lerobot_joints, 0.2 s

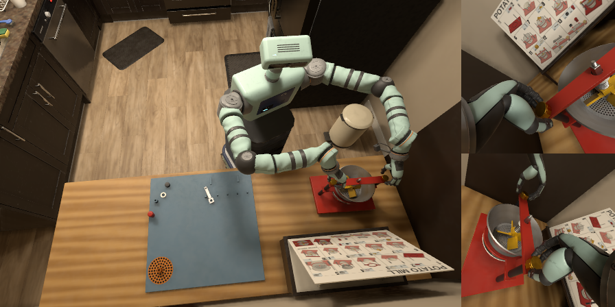R joints 103 41 -71 91 96 -82 74, 562 16 208, 0 0 -100, 90 45 0, 18, tips 9 25 103, 20 56 105, 3 56 104. L joints 92 62 -66 79 103 -77 46, 649 225 209, 0 0 -100, -96 27 0, 33, tips 13 -16 104, 18 -62 105, 3 -62 105. Torso joints 228. Base. Camera 665 -517 1207, -38 19 -90, 46 89 -1
{"right_j1.pos": 102.7, "right_j2.pos": 40.9, "right_j3.pos": -71.2, "right_j4.pos": 90.9, "right_j5.pos": 96.2, "right_j6.pos": -81.6, "right_j7.pos": 73.6, "right_grip.pos": 22, "right_thumb_x.pos": 8.9, "right_thumb_y.pos": 25.2, "right_thumb_z.pos": 103.5, "right_index_x.pos": 19.8, "right_index_y.pos": 55.7, "right_index_z.pos": 105.2, "right_middle_x.pos": 2.9, "right_middle_y.pos": 55.8, "right_middle_z.pos": 104.0, "left_j1.pos": 92.3, "left_j2.pos": 61.7, "left_j3.pos": -65.9, "left_j4.pos": 78.9, "left_j5.pos": 102.6, "left_j6.pos": -76.7, "left_j7.pos": 46.2, "left_grip.pos": 41, "left_thumb_x.pos": 12.6, "left_thumb_y.pos": -16.4, "left_thumb_z.pos": 104.5, "left_index_x.pos": 17.9, "left_index_y.pos": -62.3, "left_index_z.pos": 105.4, "left_middle_x.pos": 3.4, "left_middle_y.pos": -61.5, "left_middle_z.pos": 104.8, "t1.pos": 228.1, "forward.pos": 0.0, "left.pos": 0.0, "turn_left.pos": 0.0}

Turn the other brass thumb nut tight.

{"right_j1.pos": 107.1, "right_j2.pos": 39.1, "right_j3.pos": -76.0, "right_j4.pos": 90.6, "right_j5.pos": 96.3, "right_j6.pos": -88.1, "right_j7.pos": 92.0, "right_grip.pos": 2, "right_thumb_x.pos": 17.2, "right_thumb_y.pos": 48.5, "right_thumb_z.pos": 93.5, "right_index_x.pos": 17.2, "right_index_y.pos": 36.8, "right_index_z.pos": 98.2, "right_middle_x.pos": 3.9, "right_middle_y.pos": 49.3, "right_middle_z.pos": 102.0, "left_j1.pos": 98.3, "left_j2.pos": 59.5, "left_j3.pos": -73.9, "left_j4.pos": 81.4, "left_j5.pos": 95.8, "left_j6.pos": -86.4, "left_j7.pos": 80.8, "left_grip.pos": 42, "left_thumb_x.pos": 12.7, "left_thumb_y.pos": -15.7, "left_thumb_z.pos": 104.5, "left_index_x.pos": 17.9, "left_index_y.pos": -62.8, "left_index_z.pos": 105.3, "left_middle_x.pos": 3.5, "left_middle_y.pos": -61.8, "left_middle_z.pos": 104.8, "t1.pos": 228.1, "forward.pos": 0.1, "left.pos": 0.2, "turn_left.pos": 0.0}
